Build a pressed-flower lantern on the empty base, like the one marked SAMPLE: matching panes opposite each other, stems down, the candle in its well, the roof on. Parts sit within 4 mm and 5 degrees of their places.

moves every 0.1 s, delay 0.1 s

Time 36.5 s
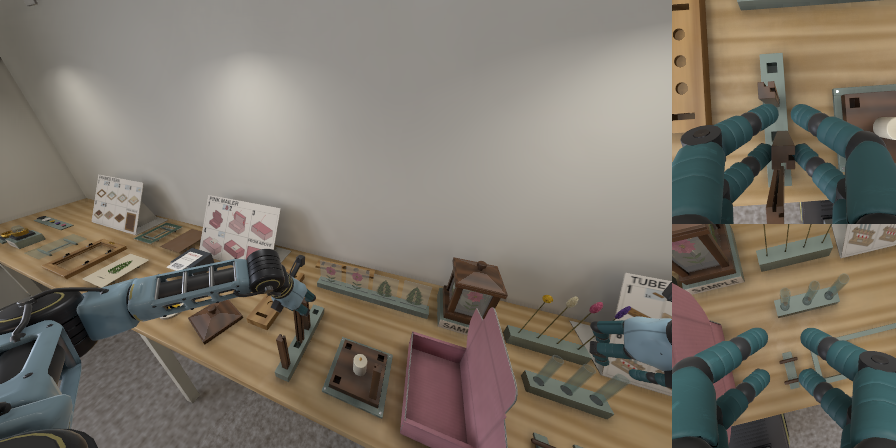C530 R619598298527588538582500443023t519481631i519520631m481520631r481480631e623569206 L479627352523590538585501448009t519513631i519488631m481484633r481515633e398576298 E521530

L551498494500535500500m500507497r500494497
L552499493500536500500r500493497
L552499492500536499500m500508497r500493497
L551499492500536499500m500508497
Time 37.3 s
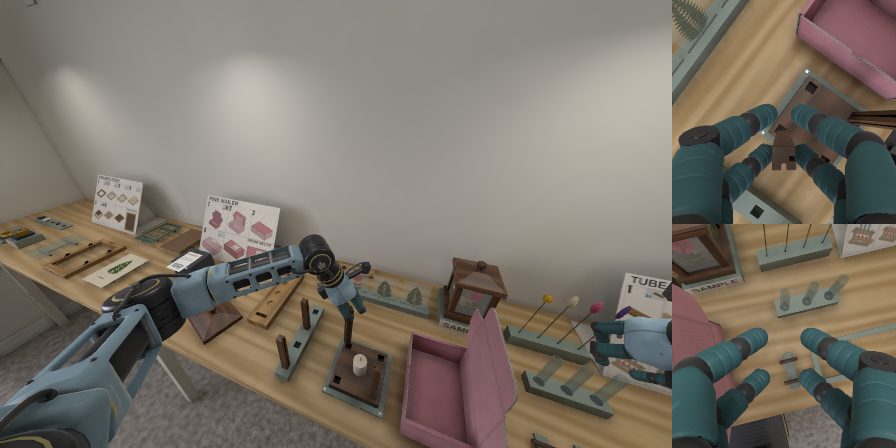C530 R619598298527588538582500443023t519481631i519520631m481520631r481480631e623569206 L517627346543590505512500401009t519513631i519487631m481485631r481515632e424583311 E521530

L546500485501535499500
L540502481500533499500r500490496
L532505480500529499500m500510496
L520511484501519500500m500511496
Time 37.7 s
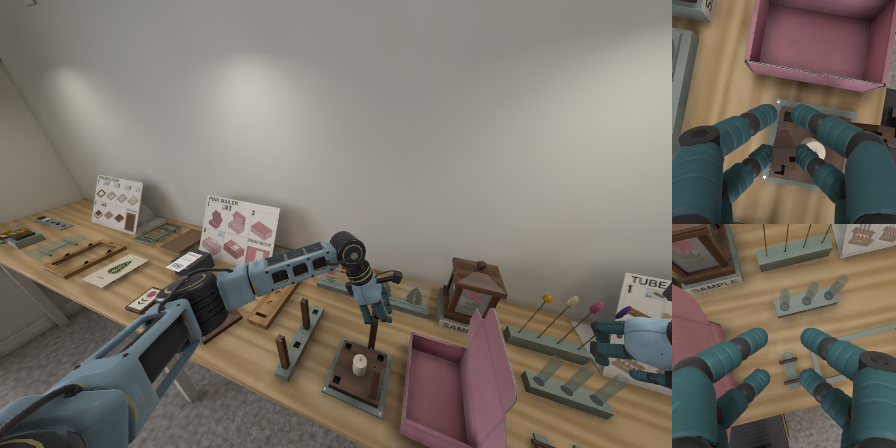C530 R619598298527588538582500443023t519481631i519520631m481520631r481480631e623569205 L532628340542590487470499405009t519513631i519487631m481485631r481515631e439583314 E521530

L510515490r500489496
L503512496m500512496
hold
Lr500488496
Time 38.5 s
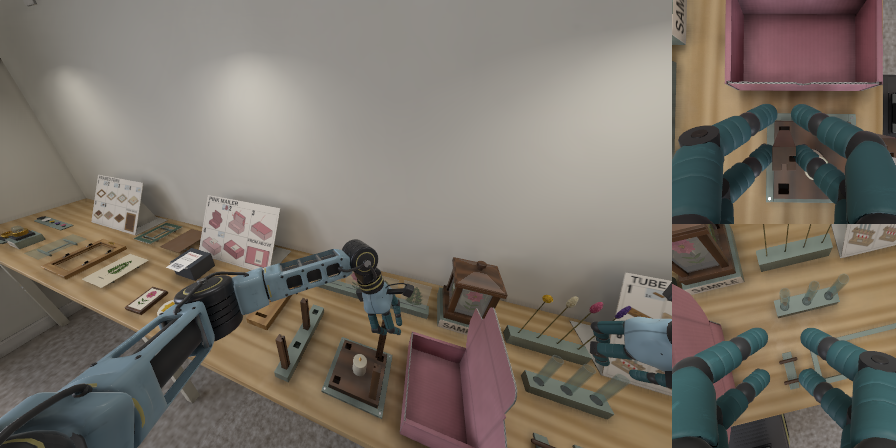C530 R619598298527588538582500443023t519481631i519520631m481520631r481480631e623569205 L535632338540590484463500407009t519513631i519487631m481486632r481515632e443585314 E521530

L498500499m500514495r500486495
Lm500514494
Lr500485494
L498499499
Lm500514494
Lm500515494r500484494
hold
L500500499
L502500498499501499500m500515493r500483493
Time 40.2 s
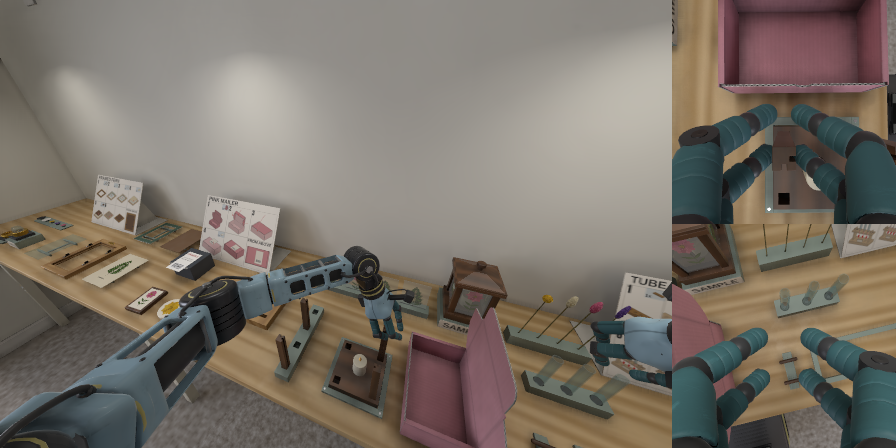C530 R619598298527588538582500443023t519481631i519520631m481520631r481480631e623569205 L536638337540590483462499408009t519513631i519487631m481486631r481514632e445587313 E521530

hold
L499500499m500518492r500480491
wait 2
Lm500519492
Lt500507500i500493500m500511493r500487493
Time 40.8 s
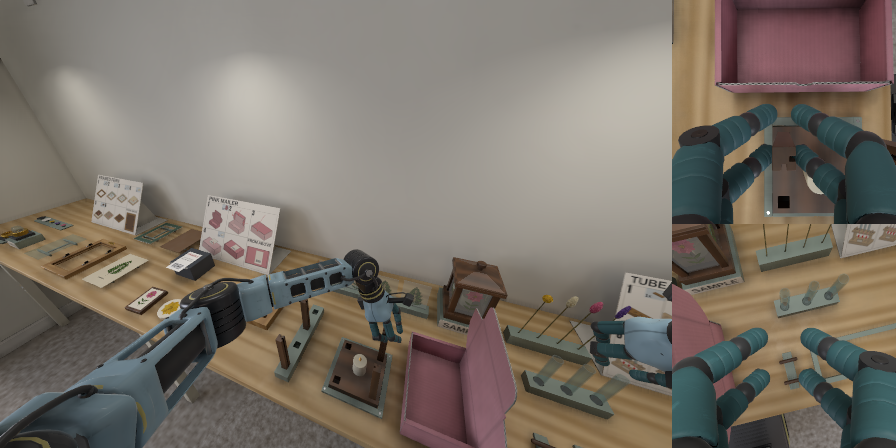C530 R619598298527588538582500443023t519481631i519520631m481520631r481480631e623569205 L536639337541590483462500408009t519513631i519487631m481486631r481514632e444588313 E521530

Lm500510493r500489493
Lm500509493r500490493
Lm500509495r500491494
Lm500508496r500492495
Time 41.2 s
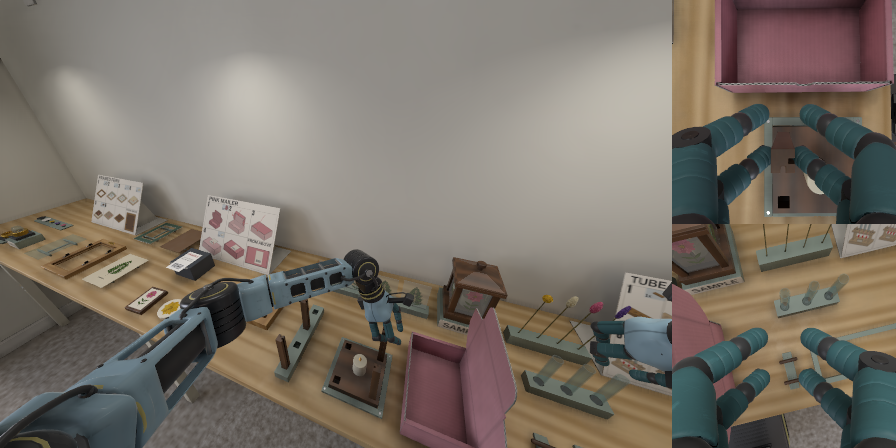C530 R619598298527588538582500443023t519481631i519520631m481520631r481480631e623569206 L536639337541590483462500408023t519520631i519481631m481485629r481514629e444588313 E521530

Lm500507497r500494497
L499493499t500504500i500496500m500502498r500499498
L499483499m500500499r500501499
L492472499m500499500r500502500
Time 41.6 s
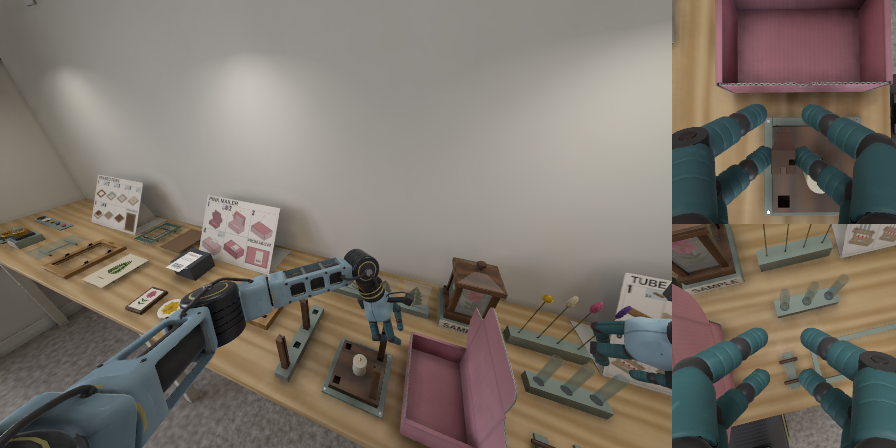C530 R619598298527588538582500443023t519481631i519520631m481520631r481480631e623569205 L536637337541590483462500408029t519523631i519478631m481484628r481516628e444587313 E521530

L481466498i500498500m500498501r500503501
L463470497m500496501r500504501
L444482495m500494502r500505502
L431494494500500500500m500494502r500506502
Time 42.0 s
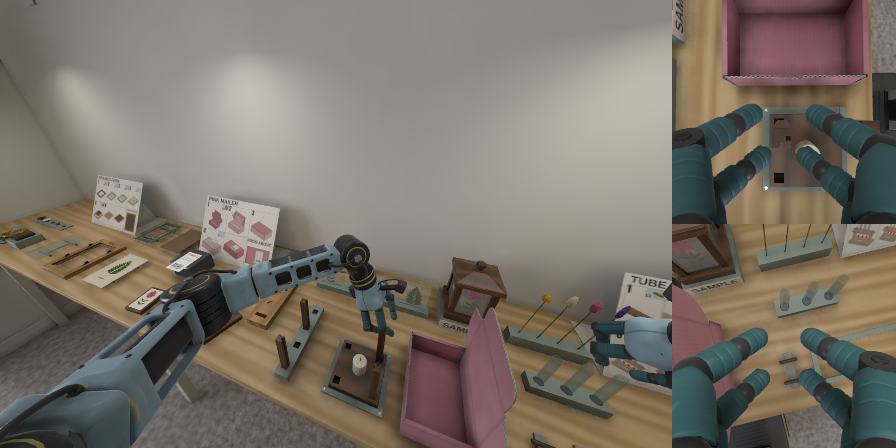C530 R619598298527588538582500443023t519481631i519520631m481520631r481480631e622569205 L525627336541590484462501407031t519524631i519476631m481480629r481519629e432583313 E521530

L424500494
L423501493r500503501
L423501493499500501500
L424501493
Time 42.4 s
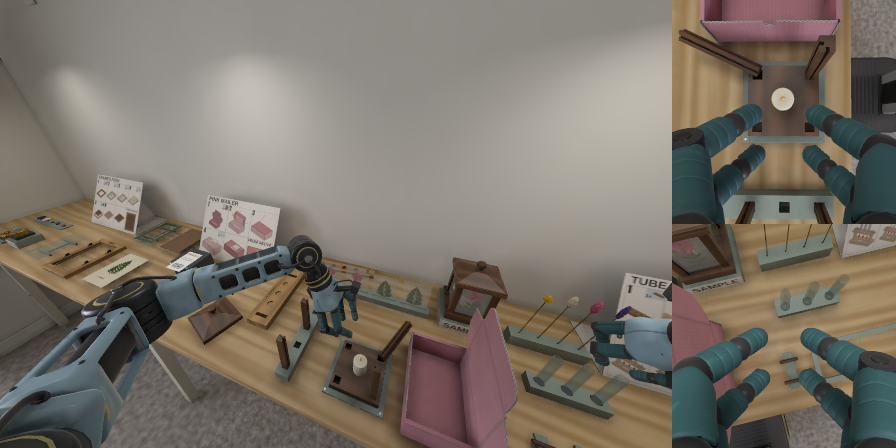C530 R619598298527588538582500443023t519481631i519520631m481520631r481480631e623569205 L499627335542590485463501407031t519524631i519476631m481477631r481524631e409580305 E521530

L424501493
L430503494499500501500
L441507495
L457514496
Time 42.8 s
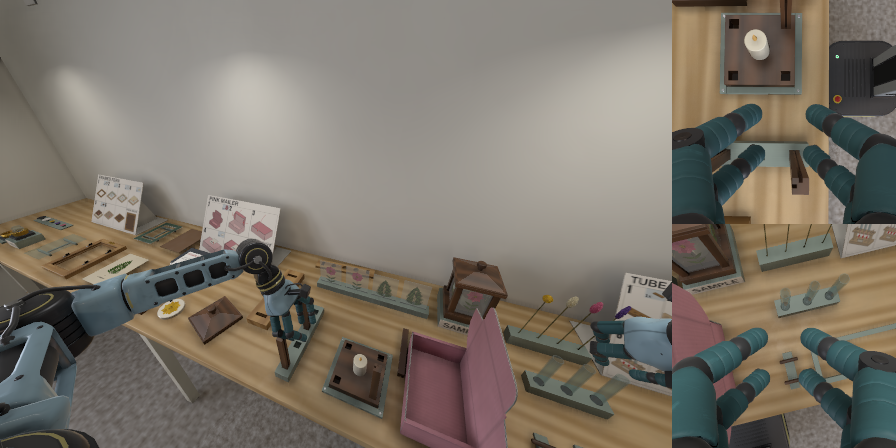C530 R619598298527588538582500443023t519481631i519520631m481520631r481480631e623569206 L474628333541590485463501407031t519524631i519476631m481477631r481524631e392573292 E521530

L475522497
L488527498
L496527499
L499520499
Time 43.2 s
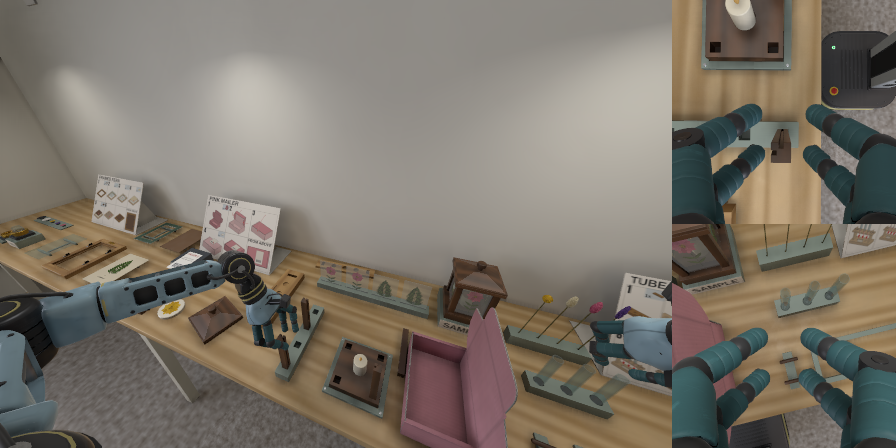C530 R619598299527588538582500443023t519481631i519520631m481520631r481480631e623569206 L467637333541590484463500407031t519524631i519476631m481477631r481524631e390572289 E521530

L499511499
hold
hold
hold
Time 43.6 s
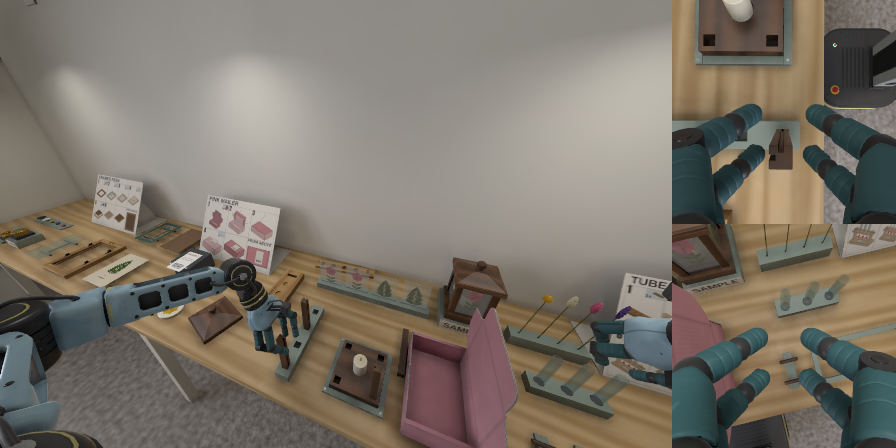C530 R619598298527588538582500443023t519481631i519520631m481520631r481480631e623569206 L467640333541590484463500407031t519524631i519476631m481477631r481524631e390573290 E521530

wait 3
L501499498
hold
hold
L500500499
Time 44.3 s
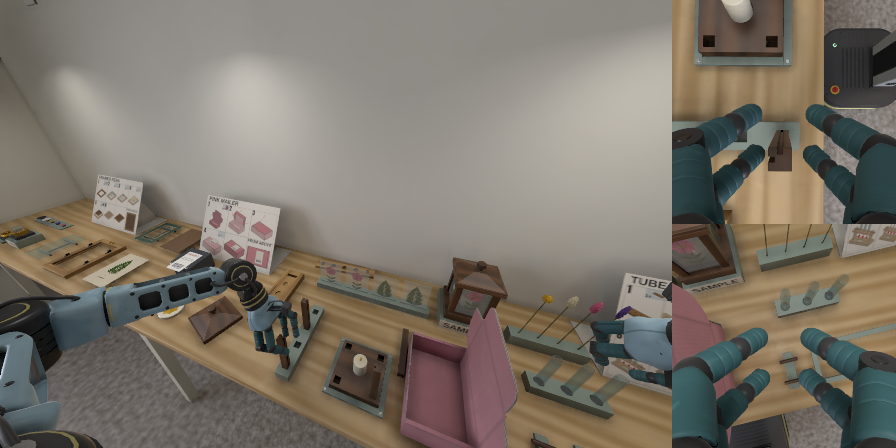C530 R619598298527588538582500443023t519481631i519520631m481520631r481480631e623569206 L467640333541590484463500407031t519524631i519476631m481477631r481524631e390573290 E521530

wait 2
L500500501
Lt500494500i500506500m500505500r500495500
L500500501t500496499i500504499m500504499r500496499
L500499500t500488496i500519494m500518494r500482494
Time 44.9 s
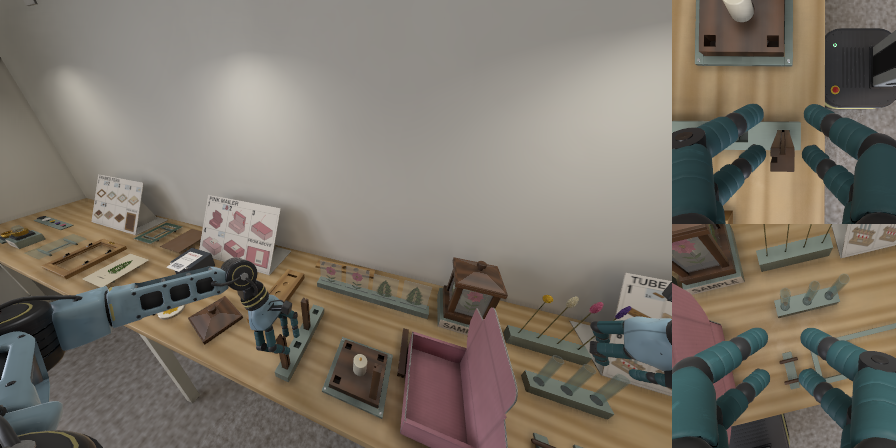C530 R619598298527588538582500443023t519481631i519520631m481520631r481480631e623569206 L467640333541590484463500407026t519521631i519478631m481479631r481522631e391574290 E521530

Lt500495500i500505500m500504500r500496500
Li500502501m500501501r500499501
Lt500499502i500499503m500495502r500505502
Lt500496499i500507498m500508498r500492498
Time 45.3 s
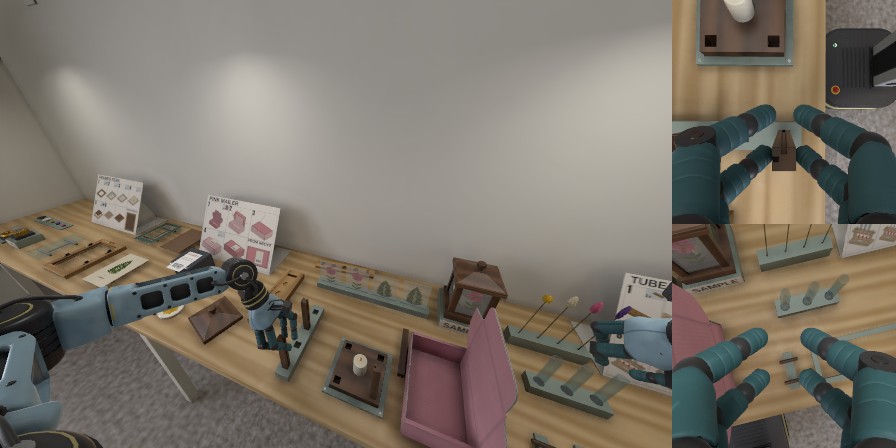C530 R619598298527588538582500443023t519481631i519520631m481520631r481480631e623569206 L467640333541590484463500407012t519514631i519486631m481483631r481517630e391574290 E521530

Lt500484492i500525487m500526488r500474488
Lt500476486i500536476m500538476r500462476
Lt500483490i500525483m500533480r500467480
Lt500490495i500515491m500526487r500474487
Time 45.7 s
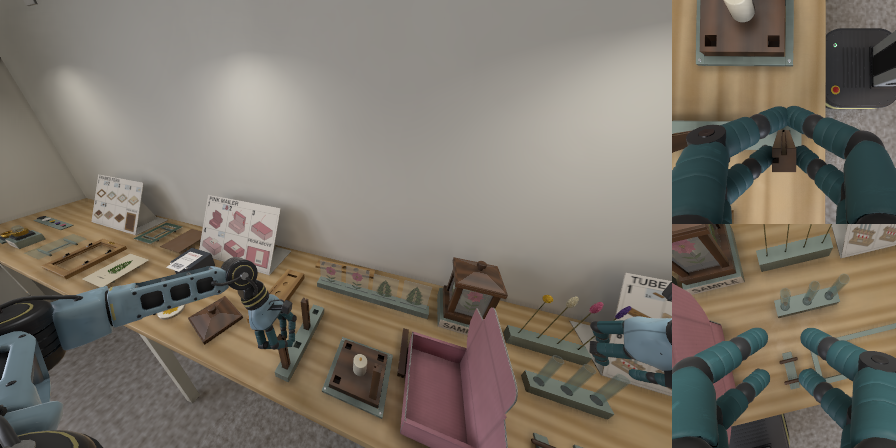C530 R619598298527588538582500443023t519481631i519520631m481520631r481480631e623569206 L467640333541590484463500407000t519507628i519496627m481486630r481514630e391574290 E521530

Lt500497499i500506497m500517493r500483493
Lt500503501i500496501m500507497r500492497
Lt500506502i500491503m500503499r500497499
Lm500503499
Lt500501500i500499500m500508497r500492497
Lt500491496i500514493m500520491r500481492
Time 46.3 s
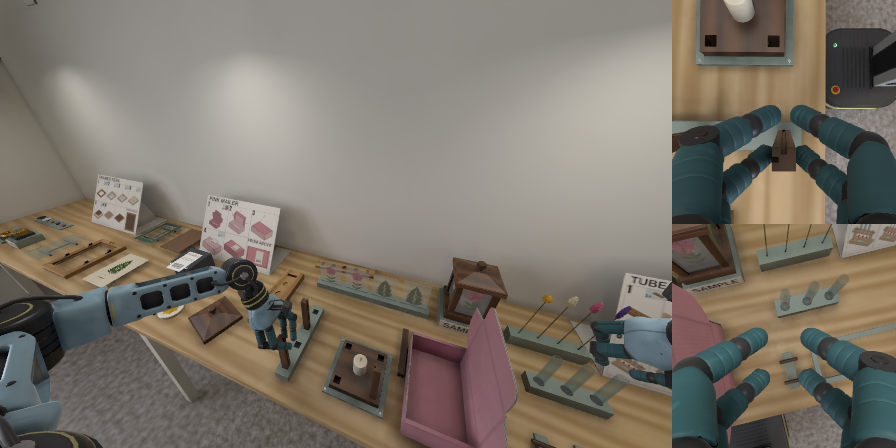C530 R619598298527588538582500443023t519481631i519520631m481520631r481480631e623569206 L467640333541590484463500407007t519512629i519489629m481485630r481515630e391574290 E521530

Lt500482491i500526484m500531483r500470483
Lt500482490i500525483m500534479r500466479
Lt500490495i500515491m500526486r500473486
Lt500497499i500505497m500517492r500482492
Lt500503502i500496502m500508497r500492497
Lt500507503i500491504m500502500r500497500
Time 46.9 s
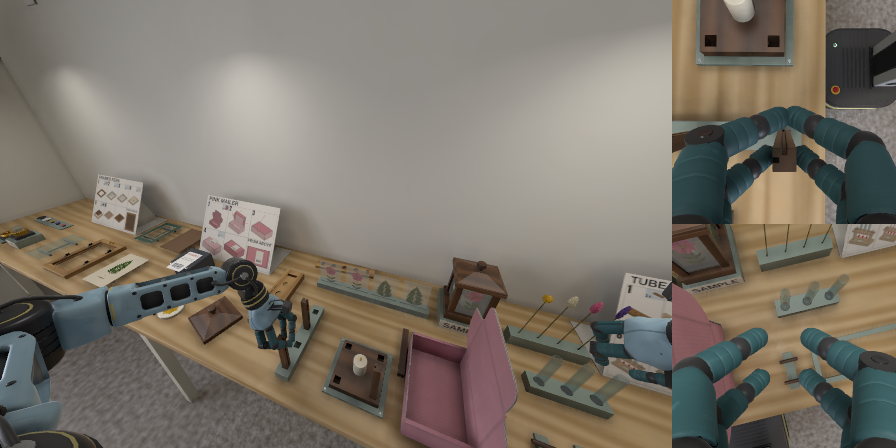C530 R619598298527588538582500443023t519481631i519520631m481520631r481480631e623569206 L467640333541590484463500407000t519508628i519495626m481486630r481515630e391574290 E521530

Lm500503499r500497499
Lt500501500i500499500m500508497r500492497
Lt500490495i500514493m500520491r500480491
Lt500482491i500525486m500530484r500470484
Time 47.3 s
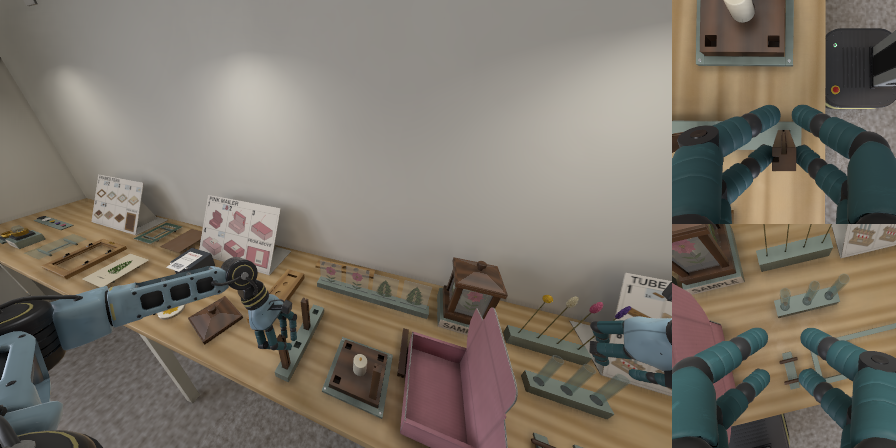C530 R619598298527588538582500443023t519481631i519520631m481520631r481480631e623569206 L467640333541590484463500407001t519510628i519493627m481486630r481515630e391574290 E521530

L500500499t500484492i500523486m500531482r500468482
Lt500490495i500515491m500527485r500472485
Lt500496498i500506496m500519491r500481491
Lt500503501i500497501m500509496r500491496
Lt500507503i500490504m500503499r500498499
Lm500503499r500497499
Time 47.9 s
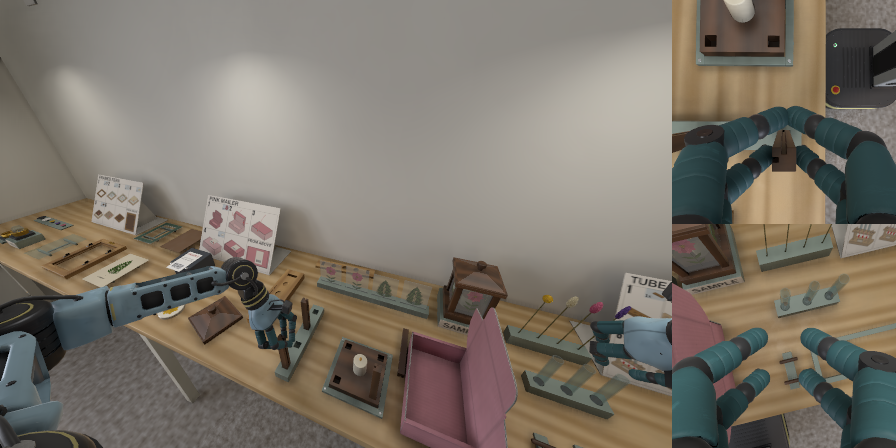C530 R619598298527588538582500443023t519481631i519520631m481520631r481480631e623569206 L467640333541590484463500407000t519510628i519495626m481486630r481515630e391574290 E521530

Lt500500501i500499500m500509497r500491497
Lt500489495i500516492m500521490r500478490
Lt500480489i500528482m500533480r500467480
Lt500483490i500524484m500533479r500467479
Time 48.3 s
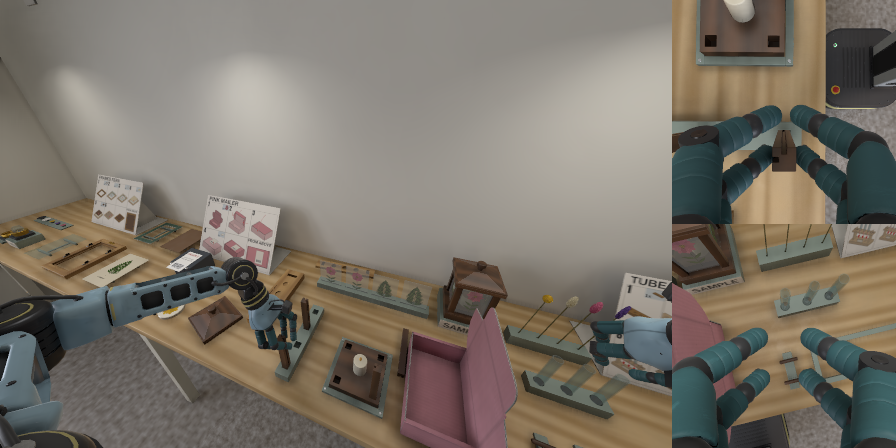C530 R619598298527588538582500443023t519481631i519520631m481520631r481480631e623569206 L467640333541590484463500407000t519508628i519496626m481486630r481514630e391574290 E521530

Lt500491495i500513492m500526486r500474486
Lt500498499i500504498m500517492r500483492
Lt500504502i500495503m500507498r500493498
Lt500507503i500490504m500503499r500498499
Lm500503499r500497499
Lt500496498i500505497m500515494r500485494
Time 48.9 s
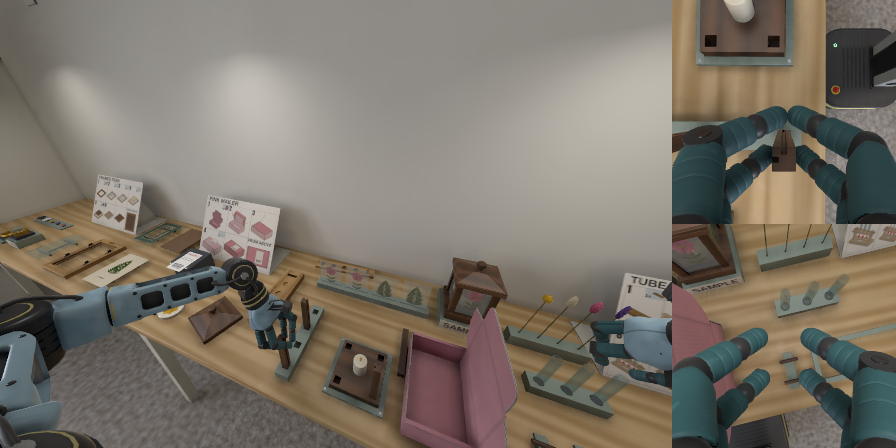C530 R619598298527588538582500443023t519481631i519520631m481520631r481480631e623569206 L467640333541590484463500407005t519513629i519491628m481485631r481516630e391574290 E521530

Lt500485492i500521488m500527486r500473486
Lt500478488i500530480m500536477r500464477
Lt500485491i500522485m500534478r500466478
Lt500491496i500514492m500527485r500473485
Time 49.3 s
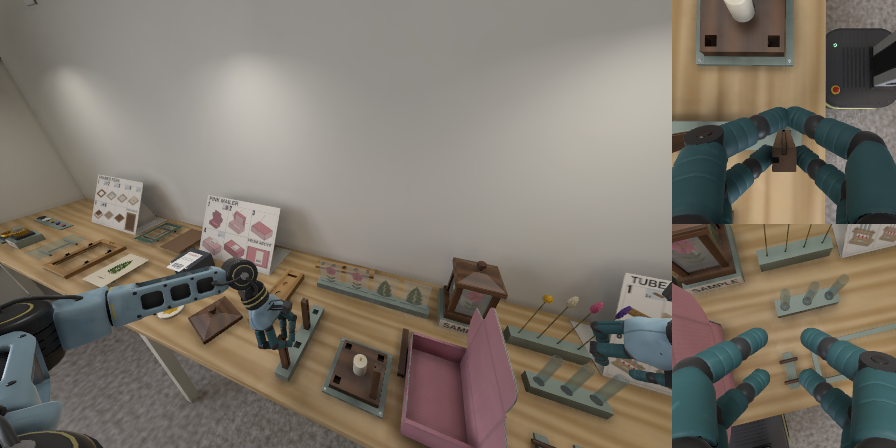C530 R619598298527588538582500443023t519481631i519520631m481520631r481480631e623569206 L467640333541590484463500407000t519508627i519497625m481487630r481514630e391574290 E521530

Lt500497499i500505497m500519491r500481491
Lt500504502i500496502m500509497r500490497
Lt500508503i500489504m500502499r500497499
L500498499r500497499
L500489499t500496499i500505498m500515494r500485494
L500479499t500484492i500522488m500528485r500472485
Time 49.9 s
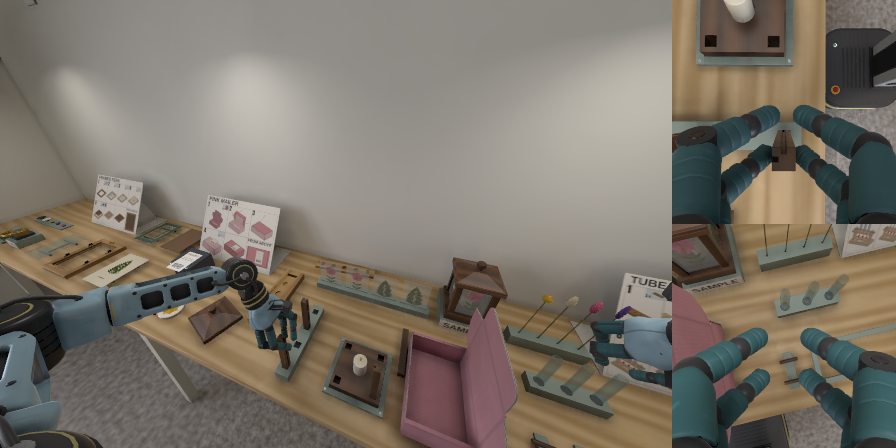C530 R619598298527588538582500443023t519481631i519520631m481520631r481480631e623569206 L468639333541590484463500407008t519513630i519490628m481485631r481515630e391573290 E521530

L504469498t500476485i500533476m500539473r500461473
L511466496t500483490i500524483m500537476r500464476
L529474491t500490495i500515490m500530483r500470483e510501513
L548486487t500496498i500507496m500522489r500479489
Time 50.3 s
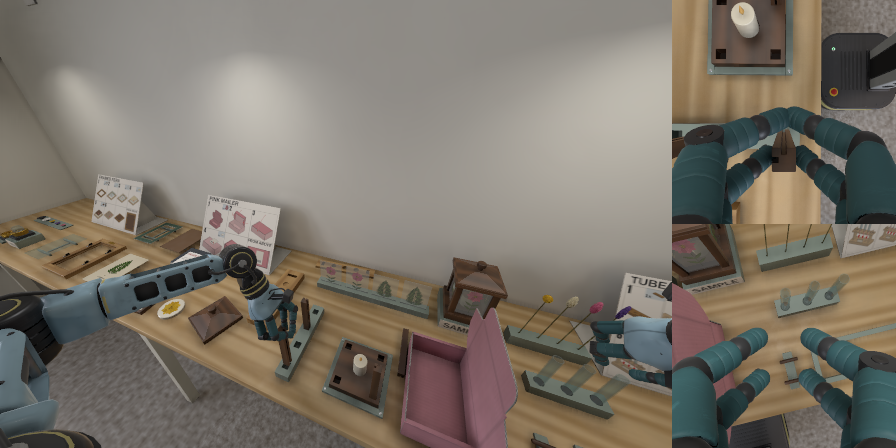C530 R619598298527588538582500443023t519481631i519520631m481520631r481480631e623569206 L472628332541590484463500407000t519507627i519497625m481487630r481514630e391572291 E521530

L562495483t500502501i500498501m500513495r500488495
L567499481t500508503i500489504m500503499r500497499
L561502482t500508503i500489504r500497499
L550506485t500501500i500498501m500509496r500491496
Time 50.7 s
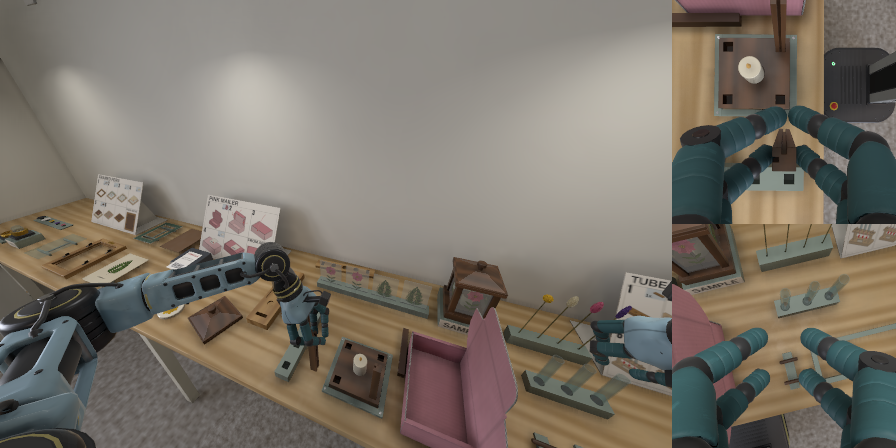C530 R619598298527588538582500443023t519481631i519520631m481520631r481480631e623569206 L494627326540590484463500407008t519514629i519490628m481485631r481516631e403578301 E521530

L531512490t500487494i500517491m500524488r500476488
L515515494t500477487i500531479m500536476r500463476
L504513497t500479488i500529479m500539473r500461473
Lt500487493i500519488m500533480r500467480
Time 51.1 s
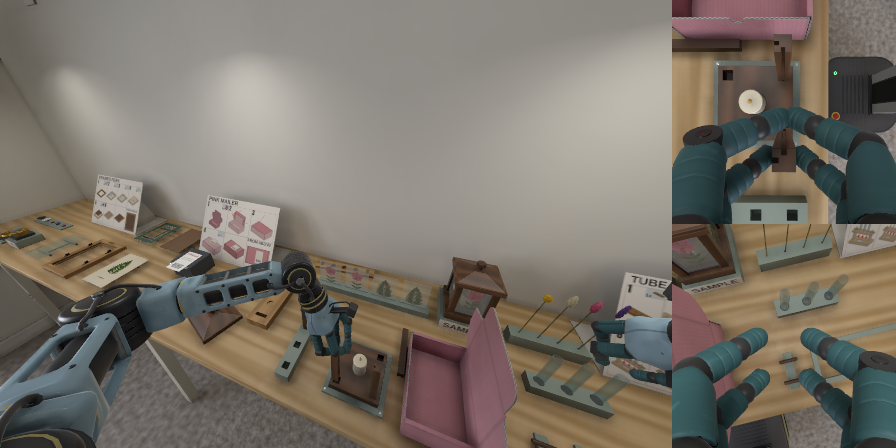C530 R619598298527588538582500443023t519481631i519520631m481520631r481480631e623569206 L503631323540590484463500407000t519507626i519497624m481486630r481514630e409582304 E521530

Lt500493497i500510494m500525487r500476487
Lt500500501i500501500m500516493r500484494
Lt500506503i500492504m500507498r500494498
Lt500508503i500489504m500503499r500498499
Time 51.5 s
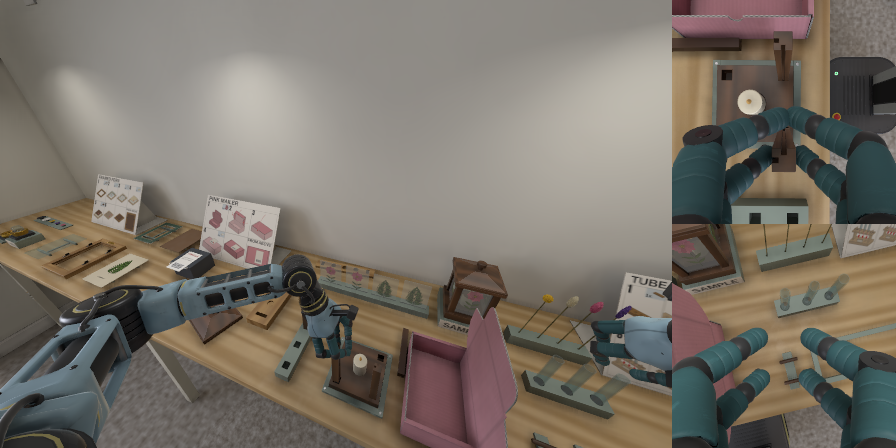C530 R619598298527588538582500443023t519481631i519520631m481520631r481480631e623569206 L503632323540590484463500407000t519509627i519496625m481486630r481515630e409582304 E521530

Lr500497499
Lt500497499i500504498m500513495r500487495
Lt500484492i500522488m500527485r500472485
Lt500475485i500534476m500539473r500461473
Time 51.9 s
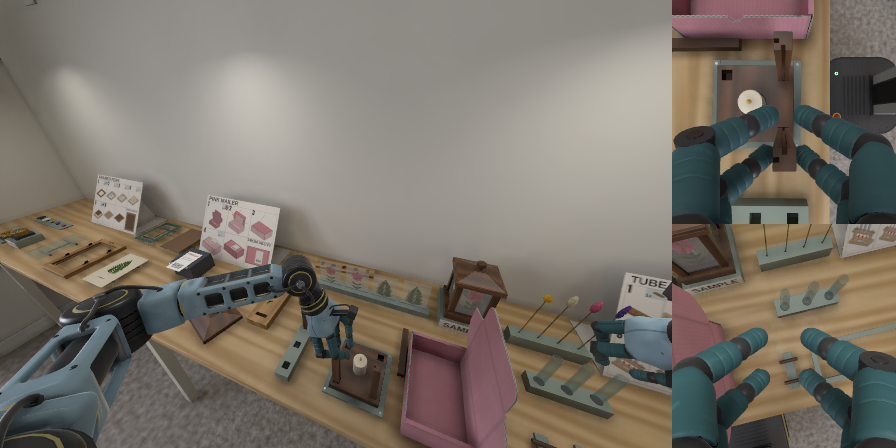C530 R619598298527588538582500443023t519481631i519520631m481520631r481480631e623569206 L503632323541590484463500407000t519509627i519495625m481486630r481515630e409582304 E521530

Lt500481489i500526481
Lt500488493i500518488m500532480r500467480
Lt500494497i500510495m500524487r500475487
Lt500500501i500501500m500516493r500484493
Lt500506503i500492504m500506498r500493498
Lt500508503i500488504m500502499r500497499
Lt500503501i500494502m500508497r500492497
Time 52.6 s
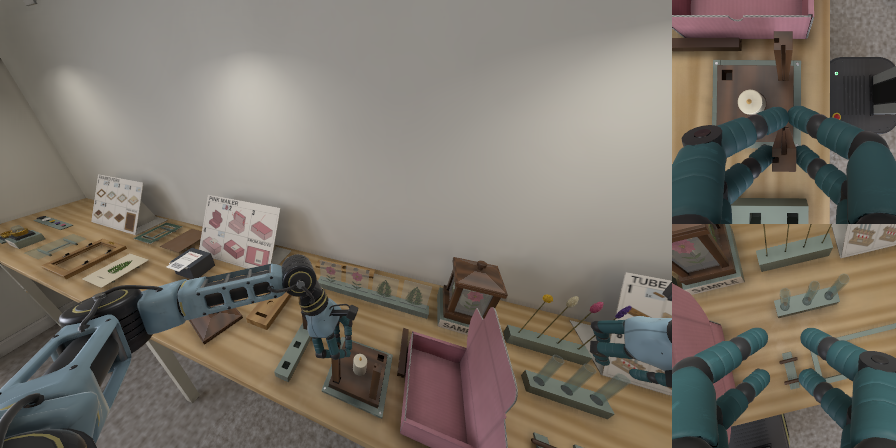C530 R619598298527588538582500443023t519481631i519520631m481520631r481480631e623569206 L503632323540590484463500407005t519513629i519491627m481485631r481515631e409582304 E521530

Lt500490495i500513493m500523489r500477489
Lt500478488i500529481m500536477r500465478
Lt500478487i500530478m500539472r500461473
Lt500485491i500522484m500536475r500464475
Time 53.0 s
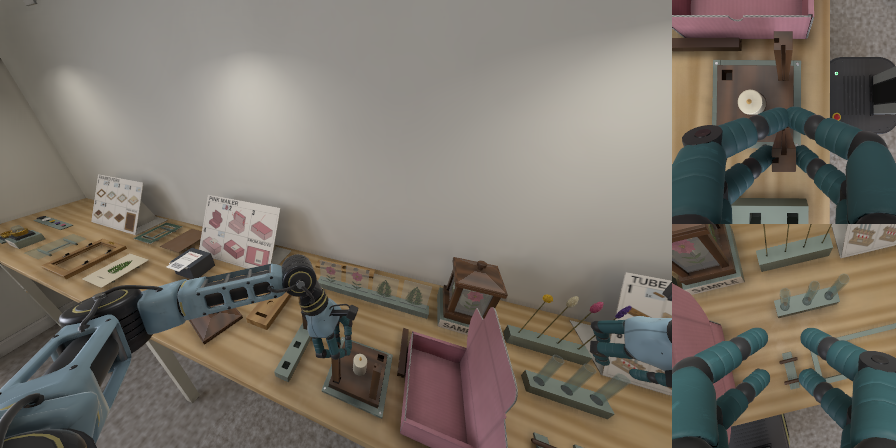C530 R619598298527588538582500443023t519481631i519520631m481520631r481480631e623569206 L503632323540590484463500407000t519507626i519497624m481487630r481514630e409582304 E521530

Lt500491495i500514491m500529483r500471483
Lt500497499i500505497m500521490r500479490
Lt500503502i500496502m500512495r500488495
Lt500509504i500488505m500502499r500498499
Lm500503499
Lt500501500i500498501m500508497r500492497
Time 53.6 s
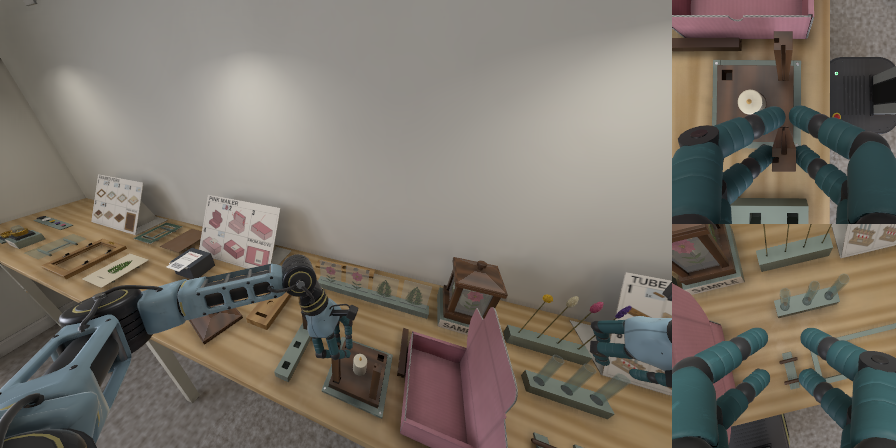C530 R619598298527588538582500443023t519481631i519520631m481520631r481480631e623569206 L503632323540590484463500407010t519515630i519489628m481485631r481516630e409582304 E521530

Lt500486494i500518491m500524488r500476488
L501500499501500501500t500476487i500532478m500537476r500463476
L504501498501500502500t500479487i500530478m500539472r500461473
L504503498501500502500t500486492i500520486m500534478r500466478
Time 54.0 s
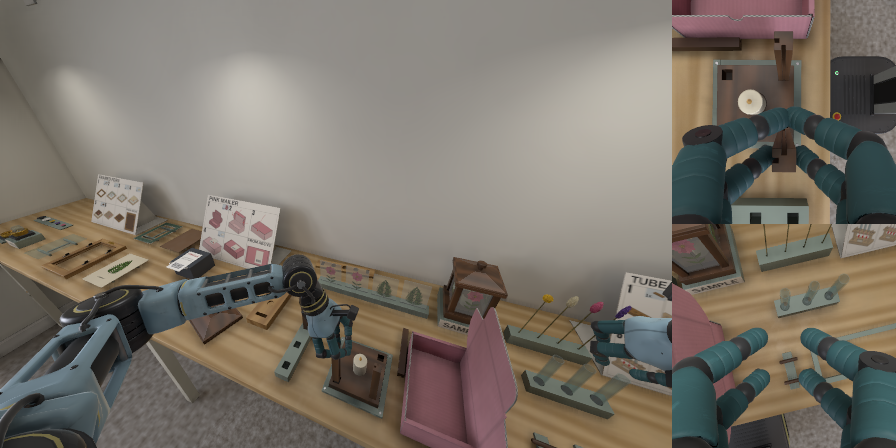C530 R619598298527588538582500443023t519481631i519520631m481520631r481480631e623569206 L503632323540591484463500407000t519507626i519497624m481487630r481514630e410583305 E521530

L503505498t500493497i500512494m500526486r500474486
L500509498t500499500i500503499m500518492r500482492
L499512498t500505502i500494503m500509497r500491497
L499513499t500509503i500489504m500503499r500498499
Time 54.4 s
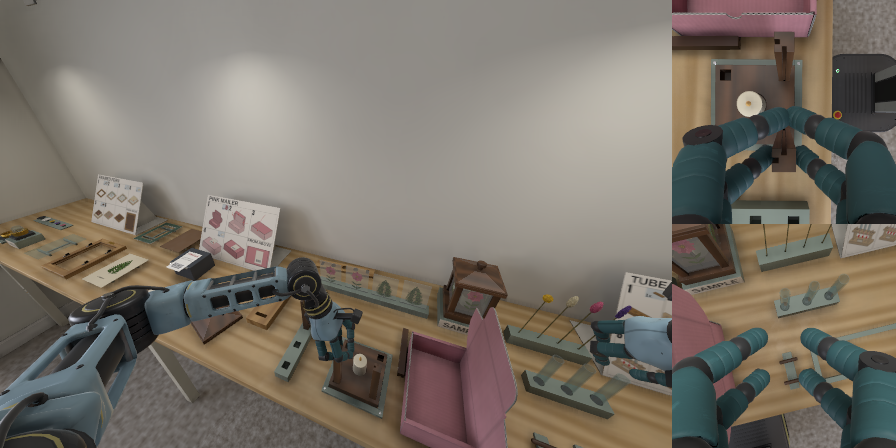C530 R619598298527588538582500443023t519481631i519520631m481520631r481480631e623569206 L504635323539591485463500407000t519509628i519496625m481486631r481515630e411584305 E521530

L499513499t500507503i500490504m500503499r500497499
L499509499t500496499i500504498m500514494r500486494
L499505499t500483491i500523487m500529484r500471484
Lt500475485i500534476m500539472r500460473
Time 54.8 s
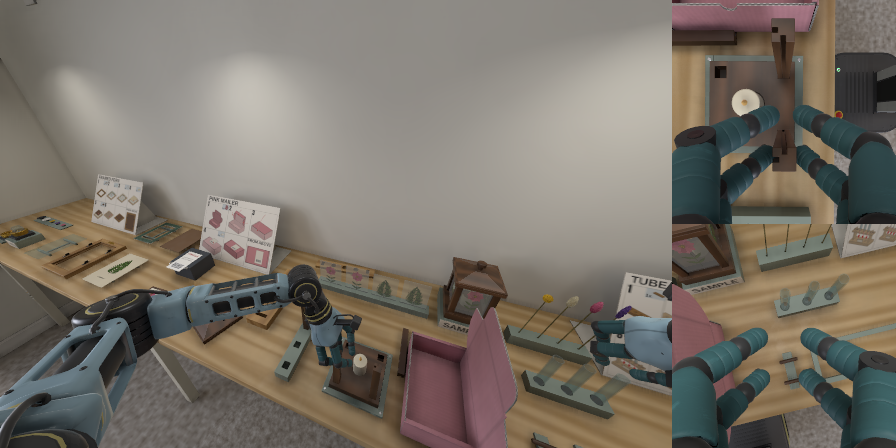C530 R619598298527588538582500443023t519481631i519520631m481520631r481480631e623569206 L504639323539591485463500407000t519508627i519496625m481486630r481515630e411585304 E521530

Lt500483490i500524483m500537475r500463475
Lt500490495i500515491m500530483r500470483
Lt500496498i500507496m500522489r500478489
Lt500502501i500498501m500513495r500487495
Lt500508504i500488505m500503499r500497499
Lt500508503m500503499r500497499
Lt500501500i500498501m500510496r500490496
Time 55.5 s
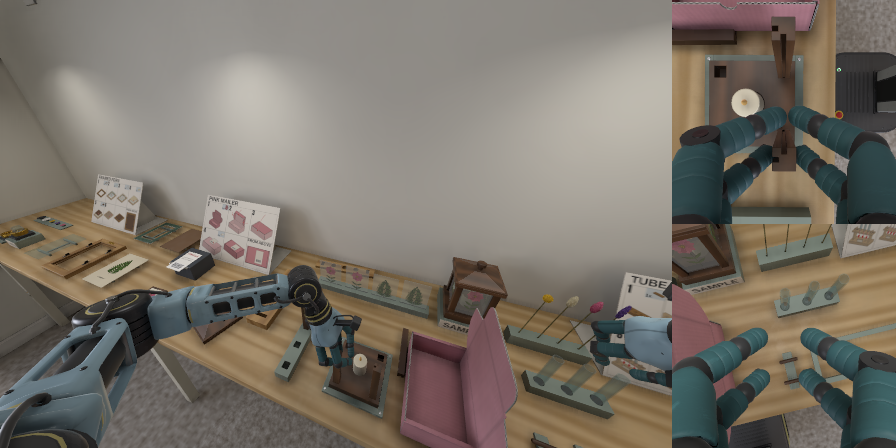C530 R619598298527588538582500443023t519481631i519520631m481520631r481480631e623569206 L504639323539591485463500407009t519514630i519489628m481485631r481515631e411585304 E521530

Lt500487494i500518491m500525488r500475488
Lt500476487i500532478m500537475r500463476
Lt500479488i500529478m500539472r500461473
Lt500487493i500518487m500533479r500467480
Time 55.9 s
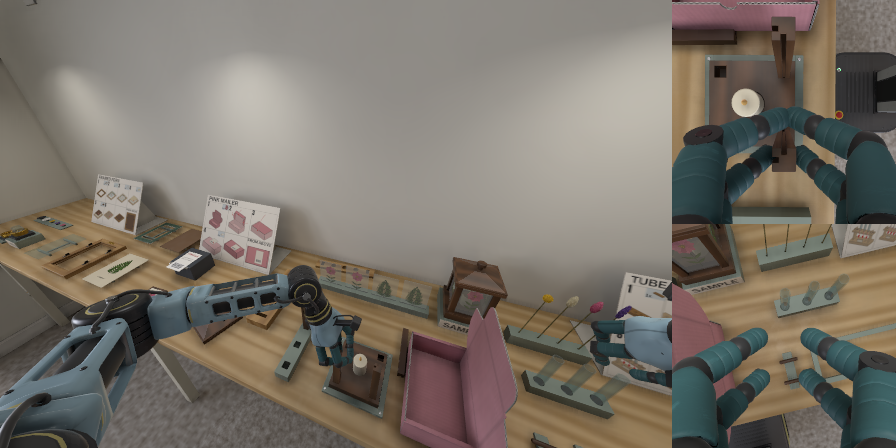C530 R619598298527588538582500443023t519481631i519520631m481520631r481480631e623569206 L504639323539591485463500407000t519507627i519497624m481487630r481514630e411585304 E521530

Lt500493497i500510494m500525487r500475487
Lt500499500i500501499m500516493r500484493
Lt500506503i500492504m500507498r500493498
Lt500509503i500489505m500503499r500497499
Lt500507503i500491504r500497499
Lt500494498i500507497m500516493r500484493
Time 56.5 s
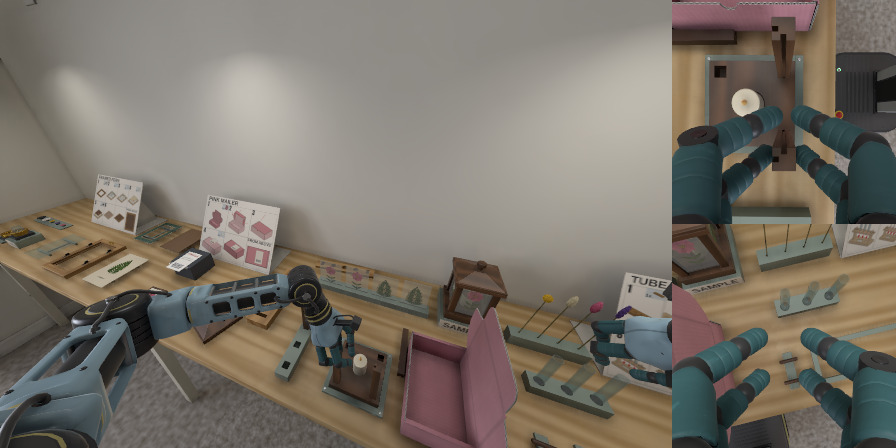C530 R619598298527588538582500443023t519481631i519520631m481520631r481480631e623569206 L504639323539591485463500407009t519514629i519489628m481485631r481515631e411585304 E521530

Lt500482491i500524486m500530483r500470484
Lt500475485i500534475m500539472r500461473
Lt500484490i500523483m500536475r500464476
Lt500491495i500514491m500529483r500472483
Lt500497499i500505497m500520490r500480490
Lt500504502i500496502m500511496r500489496
Lt500509504i500488505m500502499r500498499
